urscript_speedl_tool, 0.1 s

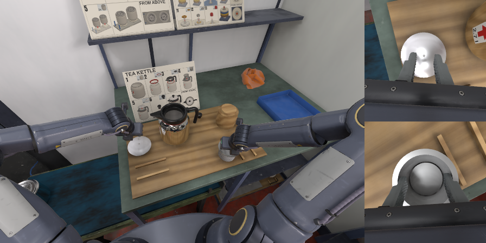R 224 641 410, 4 92 38, 99 0 -11, 61. L -224 592 454, -1 91 42, 100 0 2, 29. Base. Head -10 48. Camera 720, 0 74 67, 100 0 0

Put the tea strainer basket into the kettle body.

speedl(in_tool([0.014, 0.000, -0.032, 0.00, 0.00, 0.00]), a=5) # right
rq_move(69) # right
speedl(in_tool([0.000, 0.000, 0.000, 0.00, 0.00, 0.00]), a=5) # left
rq_move(187) # left
set_base([0.000, 0.000, 0.00])
set_head([0.00, 0.00])
